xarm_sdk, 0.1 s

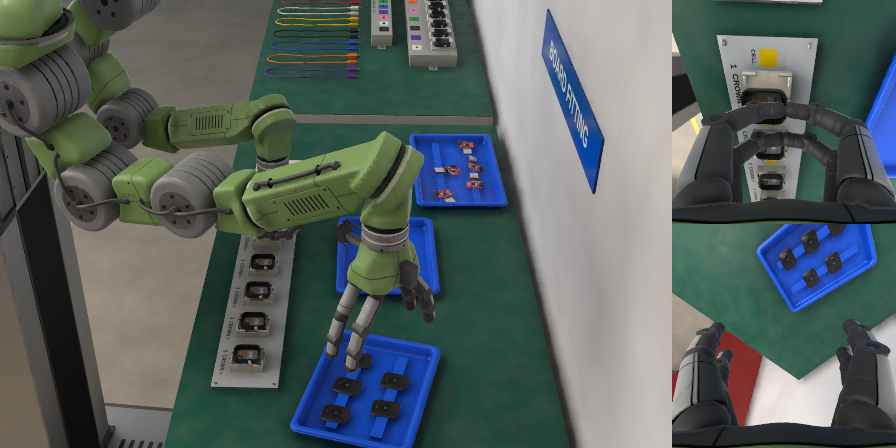R 596 -383 1052, 0 0 -100, 65 76 0, 126, tips 18 -74 147, 18 74 147, -18 74 147, -18 -74 147. L 354 127 846, 0 0 -100, 100 9 0, 0, tips 18 8 130, 18 -6 130, -18 -6 130, -18 6 129. Base. Camera 653 -1370 1883, -10 83 -55, 99 12 0
right.set_servo_cartesian([595.7, -382.6, 1052.1, -180.0, 0.1, 139.4])
right.set_gripper_position(850)
right.move_thumb(18.4, -73.8, 146.7)
right.move_index(18.4, 73.7, 146.7)
right.move_middle(-18.4, 73.7, 146.7)
right.move_ring(-18.4, -73.7, 146.7)
left.set_servo_cartesian([353.9, 126.7, 845.6, -179.8, 0.1, 95.1])
left.set_gripper_position(0)
left.move_thumb(18.4, 7.5, 130.2)
left.move_index(18.4, -6.2, 130.4)
left.move_middle(-18.4, -5.7, 129.7)
left.move_ring(-18.4, 6.0, 129.5)
base.move(0.0, 0.0, 0.0)

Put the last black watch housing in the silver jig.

right.set_servo_cartesian([595.7, -382.5, 1052.2, -180.0, 0.1, 139.4])
right.move_index(18.4, 73.6, 146.7)
right.move_middle(-18.4, 73.6, 146.7)
right.move_ring(-18.4, -73.6, 146.7)
left.set_servo_cartesian([354.2, 132.3, 833.2, -179.9, -0.1, 94.9])
left.move_thumb(18.4, 3.0, 127.6)
left.move_index(18.4, 1.6, 126.1)
left.move_middle(-18.4, 1.4, 125.6)
left.move_ring(-18.4, -0.9, 125.4)
base.move(0.1, 0.2, 0.0)
